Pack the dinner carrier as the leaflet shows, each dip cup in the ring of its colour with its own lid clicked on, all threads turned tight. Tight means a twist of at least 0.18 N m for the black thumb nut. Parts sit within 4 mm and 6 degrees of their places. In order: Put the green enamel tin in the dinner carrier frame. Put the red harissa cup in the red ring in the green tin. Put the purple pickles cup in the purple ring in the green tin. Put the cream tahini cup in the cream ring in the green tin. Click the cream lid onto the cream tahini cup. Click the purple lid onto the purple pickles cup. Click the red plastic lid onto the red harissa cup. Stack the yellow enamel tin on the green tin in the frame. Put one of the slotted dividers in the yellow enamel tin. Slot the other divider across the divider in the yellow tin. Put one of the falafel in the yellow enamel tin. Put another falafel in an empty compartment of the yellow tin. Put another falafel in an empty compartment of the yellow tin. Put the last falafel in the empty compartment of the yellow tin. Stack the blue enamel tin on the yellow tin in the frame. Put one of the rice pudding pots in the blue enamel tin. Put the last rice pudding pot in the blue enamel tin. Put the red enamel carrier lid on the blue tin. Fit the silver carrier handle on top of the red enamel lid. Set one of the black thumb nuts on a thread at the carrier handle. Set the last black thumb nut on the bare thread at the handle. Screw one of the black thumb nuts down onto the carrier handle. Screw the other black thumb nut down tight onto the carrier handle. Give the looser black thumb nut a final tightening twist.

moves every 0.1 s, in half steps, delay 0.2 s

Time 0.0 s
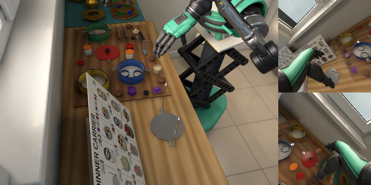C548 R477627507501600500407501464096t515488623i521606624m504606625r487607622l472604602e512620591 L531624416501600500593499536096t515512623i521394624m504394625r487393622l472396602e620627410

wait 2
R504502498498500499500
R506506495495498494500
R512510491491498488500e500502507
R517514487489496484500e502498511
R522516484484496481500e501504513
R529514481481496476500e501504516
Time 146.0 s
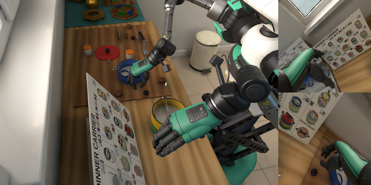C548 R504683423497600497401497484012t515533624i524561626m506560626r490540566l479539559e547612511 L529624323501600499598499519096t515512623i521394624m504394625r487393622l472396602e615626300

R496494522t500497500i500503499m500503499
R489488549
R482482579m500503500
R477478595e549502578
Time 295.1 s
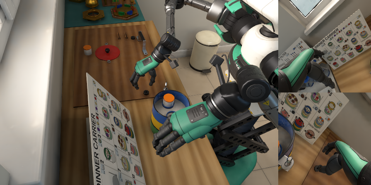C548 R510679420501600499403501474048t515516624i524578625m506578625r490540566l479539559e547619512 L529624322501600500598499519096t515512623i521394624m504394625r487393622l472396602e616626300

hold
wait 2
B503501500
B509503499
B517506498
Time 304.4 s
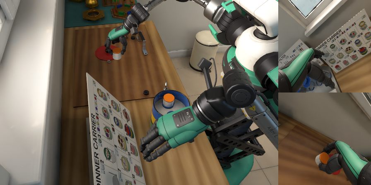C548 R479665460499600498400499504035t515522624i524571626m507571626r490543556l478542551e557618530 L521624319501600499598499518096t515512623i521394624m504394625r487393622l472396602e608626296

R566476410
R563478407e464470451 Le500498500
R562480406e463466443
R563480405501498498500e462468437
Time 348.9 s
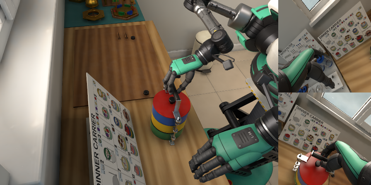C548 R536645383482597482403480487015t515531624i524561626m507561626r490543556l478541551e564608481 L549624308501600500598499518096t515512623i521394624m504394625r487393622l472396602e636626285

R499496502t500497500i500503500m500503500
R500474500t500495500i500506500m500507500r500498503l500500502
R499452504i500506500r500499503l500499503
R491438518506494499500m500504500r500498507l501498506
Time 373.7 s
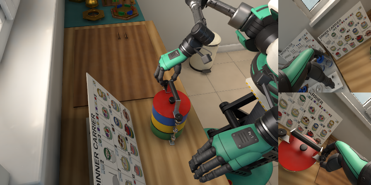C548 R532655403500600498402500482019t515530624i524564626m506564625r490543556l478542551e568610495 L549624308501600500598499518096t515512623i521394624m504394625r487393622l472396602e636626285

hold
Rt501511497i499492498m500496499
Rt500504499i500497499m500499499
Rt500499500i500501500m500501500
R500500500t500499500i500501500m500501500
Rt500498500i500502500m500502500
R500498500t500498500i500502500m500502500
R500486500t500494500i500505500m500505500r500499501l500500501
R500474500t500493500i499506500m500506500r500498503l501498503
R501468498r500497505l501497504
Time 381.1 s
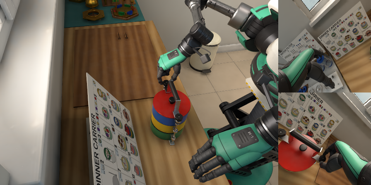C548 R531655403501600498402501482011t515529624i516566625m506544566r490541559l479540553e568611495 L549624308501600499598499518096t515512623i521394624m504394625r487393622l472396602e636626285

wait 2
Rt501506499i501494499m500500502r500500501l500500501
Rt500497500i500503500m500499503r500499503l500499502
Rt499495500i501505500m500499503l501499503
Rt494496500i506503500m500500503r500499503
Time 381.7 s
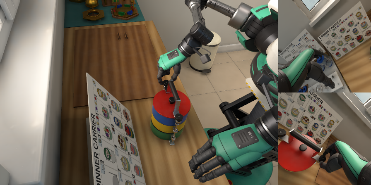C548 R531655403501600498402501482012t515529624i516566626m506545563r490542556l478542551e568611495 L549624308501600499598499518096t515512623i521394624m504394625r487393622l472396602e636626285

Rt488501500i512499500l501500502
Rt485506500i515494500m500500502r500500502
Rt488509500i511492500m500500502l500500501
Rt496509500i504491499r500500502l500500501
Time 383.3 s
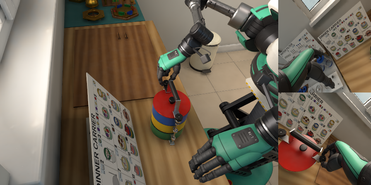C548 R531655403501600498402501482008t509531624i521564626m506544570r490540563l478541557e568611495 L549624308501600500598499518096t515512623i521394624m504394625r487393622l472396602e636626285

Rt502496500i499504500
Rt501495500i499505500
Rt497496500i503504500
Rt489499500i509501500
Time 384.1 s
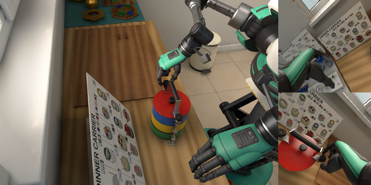C548 R531655403501600498402501482016t507525625i524569626m506544571r490540563l478541557e568611495 L549624308501600499598499518096t515512623i521394624m504394625r487393622l472396602e636626285

Rt507511499i494490498
Rt508510499i494490497
Rt508505499i495494498
Rt508504499
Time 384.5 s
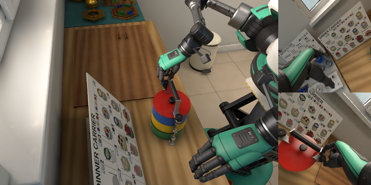C548 R531655403501600498402501482001t501536625i530559625m506544571r490540563l478541557e568611495 L549624308501600499598499518096t515512623i521394624m504394625r487393622l472396602e636626285

Rt509504499i494495498
Rt510504498i493495497
Rt511505498i493495497
Rt511506498i493493497
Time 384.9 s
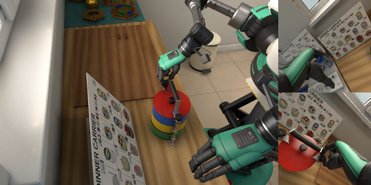C548 R531655403501600498402501482003t503534624i527560626m506544571r490540563l478541557e568611495 L549624308501600499598499518096t515512623i521394624m504394625r487393622l472396602e636626285

Rt511508498i494492498
Rt510509498
Rt508510497i498491498
Rt504498500i498502500
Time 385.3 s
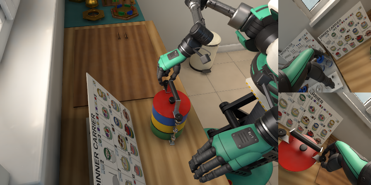C548 R531655403501600498402501482009t510530624i520564626m506544571r490540563l478541557e568611495 L549624308501600499598499518096t515512623i521394624m504394625r487393622l472396602e636626285

Rt502495499i498505499
Rt499495499i500505499
Rt492498500i506502500
Rt486502500i513498500
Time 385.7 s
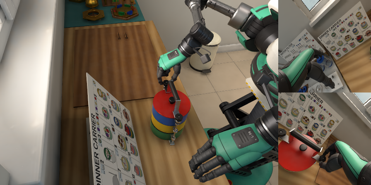C548 R531655404501600498402501482013t516528625i515566626m506544571r490540563l478541557e568611495 L549624308501600499598499518096t515512623i521394624m504394625r487393622l472396602e636626285

Rt484507500i516493500
Rt489509500i511492500
Rt497509500i503491500
Rt505511499i496490498
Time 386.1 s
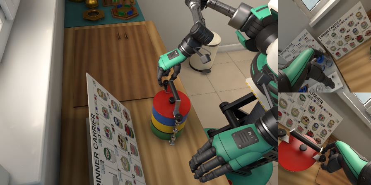C548 R531655403501600498402501482016t506526624i524569626m506544571r490540563l478541557e568611495 L549624308501600499598499518096t515512623i521394624m504394625r487393622l472396602e636626285

Rt508511499i493489497
Rt509506500i495493498
Rt508505500i495493498
Rt509505499i495494498
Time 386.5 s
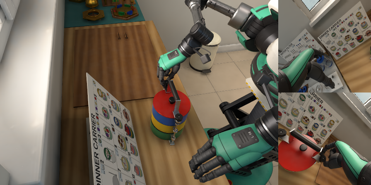C548 R531655403501600498402501482001t501536624i529560625m506544571r490540563l478541557e568611495 L549624308501600499598499518096t515512623i521394624m504394625r487393622l472396602e636626285

Rt510504498i494494497
Rt511505498i493494497
Rt512506498i493493497
Rt512507498i493492497
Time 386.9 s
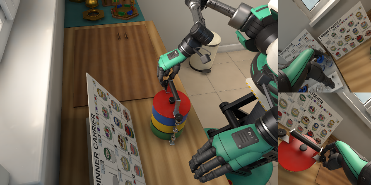C548 R531655403501600498402501482006t504533624i526562626m506544571r490540563l478541557e568611495 L549624308501600500598499518096t515512623i521394624m504394625r487393622l472396602e636626285

Rt511509497i494491497
Rt509510497
Rt504499500i498501500
Rt502496500i499504500
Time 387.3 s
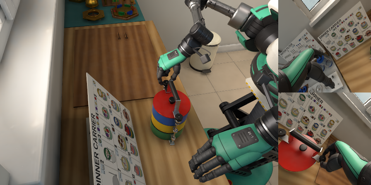C548 R531655403501600498402501482010t514529624i516565625m506544571r490540563l478541557e568611495 L549624308501600499598499518096t515512623i521394624m504394625r487393622l472396602e636626285

Rt500495500i499505500
Rt496496500i504503500
Rt488500500i511499500
Rt483505500i515494500
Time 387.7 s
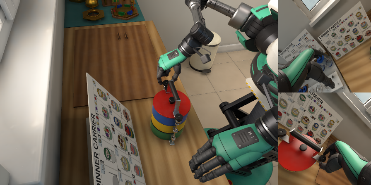C548 R531655403501600498402501482015t516526624i515569626m506544571r490540563l478541557e568611495 L549624308501600499598499518096t515512623i521394624m504394625r487393622l472396602e636626285

Rt485508500i514492500
Rt493509500i506492500
Rt503511499i499491498
Rt509512499i494489498
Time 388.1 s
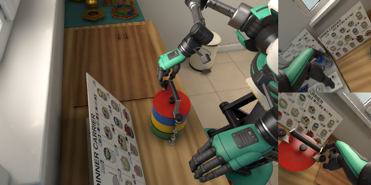C548 R531655403501600498402501482010t498529625i532564626m506544571r490540563l478541557e568611495 L549624308501600499598499518096t515512623i521394624m504394625r487393622l472396602e636626285

Rt509507499i494492498
Rt508504499i495494498
Ri495495498
Rt509504499i494495497
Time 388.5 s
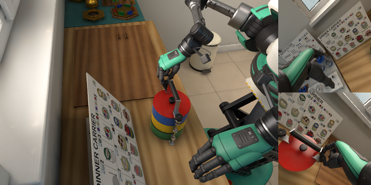C548 R531655403501600498402501482000t502536624i529559626m506544571r490540563l478541557e568611495 L549624308501600499598499518096t515512623i521394624m504394625r487393622l472396602e636626285

Rt510504499i493495498
Rt511505498i493495497
Rt511506497i493493497
Rt510508497i494492497
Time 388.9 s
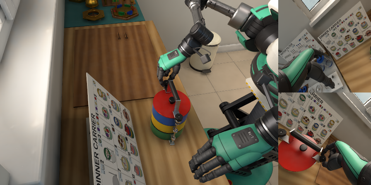C548 R531655403501600498402501482006t506532625i523563626m506544571r490540563l478541557e568611495 L549624308501600500598499518096t515512623i521394624m504394625r487393622l472396602e636626285

Rt509509498
Rt504499500i497501500
Rt503497500i499504500
Rt502495499i499505500
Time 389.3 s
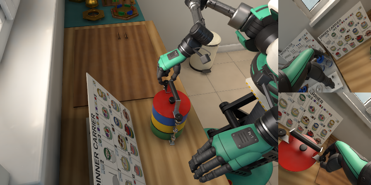C548 R531656403501600498402501482010t514529624i516565625m506544571r490540563l478541557e568611495 L549624308501600499598499518096t515512623i521394624m504394625r487393622l472396602e636626285

Rt499496500i502504500
R500500500t491499500i508501500
Rt485504500i514496500
Rt483508500i515493500
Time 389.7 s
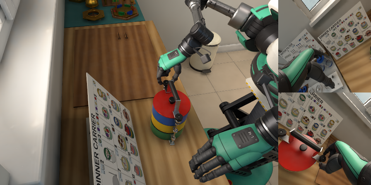C548 R531655403501600498402501482018t516524624i516570625m506544571r490540563l478541557e568611495 L549624308501600499598499518096t515512623i521394624m504394625r487393622l472396602e636626285

Rt490509500i509492500
Rt499509500i501491499
Rt506510499i495490498
Rt509510499i494490498
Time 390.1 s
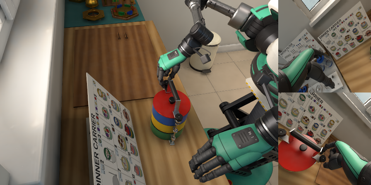C548 R531655403501600498402501482008t498530625i532564626m506544571r490540563l478541557e568611495 L549624308501600499598499518096t515512623i521394624m504394625r487393622l472396602e636626285

Rt508505500i495493499
Rt508504500i495494498
Rt509504499i495495497
Rt510504499i494495497
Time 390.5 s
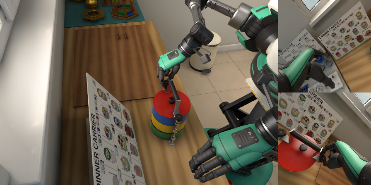C548 R531655403501600498402501482001t502536624i529559626m506544571r490540563l478541557e568611495 L549624308501600499598499518096t515512623i521394624m504394625r487393622l472396602e636626285

Rt511505498i493495497
Rt512506498i493494498
Rt512507497i493493497
Rt511509497
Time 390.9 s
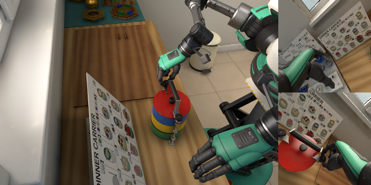C548 R531655403501600498402501482008t506531625i523563626m506544571r490540563l478541557e568611495 L549624308501600499598499518096t515512623i521394624m504394625r487393622l472396602e636626285

hold
Rt504499500i498502500
Rt502496500i498505501
Rt501495500i499505500
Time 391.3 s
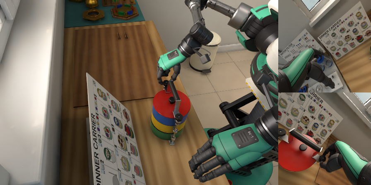C548 R531656404501600498402501482011t515529624i516565625m506544571r490540563l478541557e568612495 L549624308501600499598499518096t515512623i521394624m504394625r487393622l472396602e636626285

Rt495497500i505502500
Rt487502500i512498500
Rt483507500i515494500
Rt487509500i512492500
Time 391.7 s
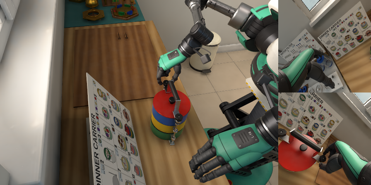C548 R531655403501600498402501482018t513524625i518570626m506544571r490540563l478541557e568611495 L549624308501600500598499518096t515512623i521394624m504394625r487393622l472396602e636626285

Rt496509499i505492499
Rt504510499i498490498
Rt508511499i494489498
Rt509506500i495492498
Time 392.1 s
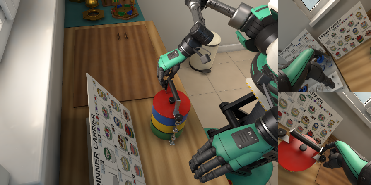C548 R531655403501600498402501482004t499534624i531561625m506544571r490540563l478541557e568611495 L549624308501600499598499518096t515512623i521394624m504394625r487393622l472396602e636626285

Rt509505500i495494498
Rt509504499i494494497
Rt510505498i493494497
Rt511505498i493494497
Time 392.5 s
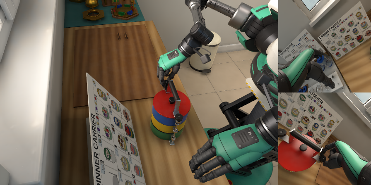C548 R531655403501600498402501482002t502535625i529560626m506544571r490540563l478541557e568611495 L549624308501600499598499518096t515512623i521394624m504394625r487393622l472396602e636626285

Rt511506498i493494497
Rt511507498i493493498
Rt510508498i494492498
Rt508509497
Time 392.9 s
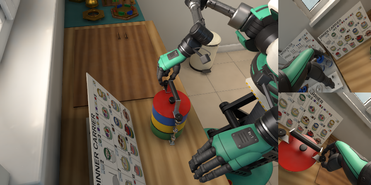C548 R531656403501600498402501482009t509530624i521564625m506544571r490540563l478541557e568612495 L549624308501600499598499518096t515512623i521394624m504394625r487393622l472396602e636626285

Rt504499500i498501500
Rt502496500i499504500
Rt501495500i499505500
Rt497496500i503504500
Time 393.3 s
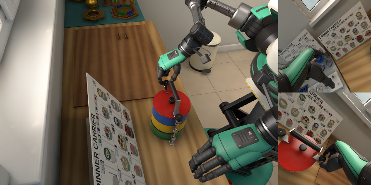C548 R531656404501600498402501482011t516529625i515565626m506544571r490540563l478541557e568612495 L549624308501600499598499518096t515512623i521394624m504394625r487393622l472396602e636626285

Rt489499500i509500500
Rt484505500i515495500
Rt484508500i514492500
Rt492509499i508492499
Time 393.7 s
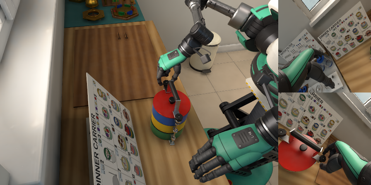C548 R531655403501600498402501482017t510525625i521569626m506544571r490540563l478541557e568611495 L549624308501600499598499518096t515512623i521394624m504394625r487393622l472396602e636626285

Rt501510499i500491498
Rt508511499i495490498
Rt508509499i494490498
Rt508504500i495494499
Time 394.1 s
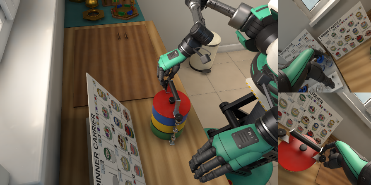C548 R531655403501600498402501482001t500535624i531559625m506544571r490540563l478541557e568611495 L549624308501600499598499518096t515512623i521394624m504394625r487393622l472396602e636626285

Rt508504500i495495498
Rt509503499i494495497
Rt510504498i493495497
Rt511505498i493495497
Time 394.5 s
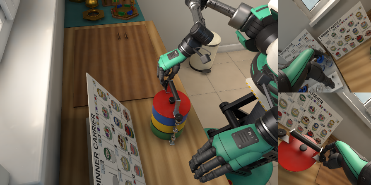C548 R531655403501600498402501482002t503535625i528560626m506544571r490540563l478541557e568611495 L549624308501600499598499518096t515512623i521394624m504394625r487393622l472396602e636626285

Rt511506498i493494498
Rt511508498i494493498
Rt510509497
Ri498491498
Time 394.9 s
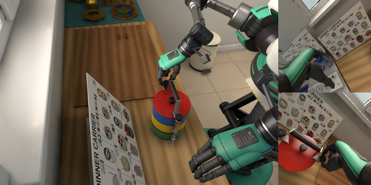C548 R531655403501600498402501482009t510530624i520564626m506544571r490540563l478541557e568611495 L549624308501600499598499518096t515512623i521394624m504394625r487393622l472396602e636626285

Rt504497500i498503500
Rt502495500i498505500
Rt499495500i500505500
Rt492498500i506502500
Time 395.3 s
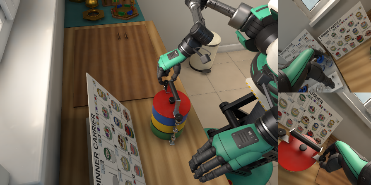C548 R531655404501600498402501482012t516528624i515566626m506544571r490540563l478541557e568612495 L549624308501600499598499518096t515512623i521394624m504394625r487393622l472396602e636626285

Rt486502500i513498500
Rt484507500i516493500
Rt489509500i511492500
Rt497510500i503491499
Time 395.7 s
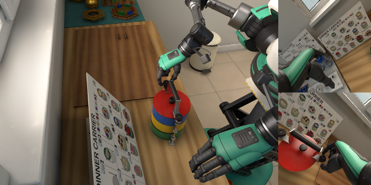C548 R531655403501600498402501482016t506526625i524568626m506544571r490540563l478541557e568611495 L549624308501600499598499518096t515512623i521394624m504394625r487393622l472396602e636626285

Rt505511499i496490498
Rt509510499i494490497
Rt509505499i495493498
Ri495494498
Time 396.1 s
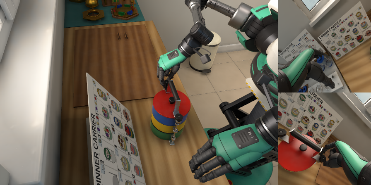C548 R531655403501600498402501482001t501536625i530559625m506544571r490540563l478541557e568611495 L549624308501600499598499518096t515512623i521394624m504394625r487393622l472396602e636626285

Rt509504499i495494498
Rt510504499i494495498
Rt511505498i493495497
Rt512506498i493494497
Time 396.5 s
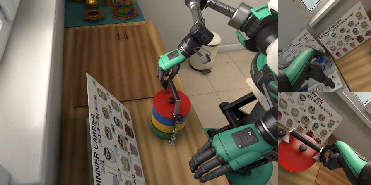C548 R531656403501600498402501482004t503534624i527561626m506544571r490540563l478541557e568611495 L549624308501600499598499518096t515512623i521394624m504394625r487393622l472396602e636626285

Rt512507497i493493497
Rt511509498i494492498
hold
Rt504499500i497501500
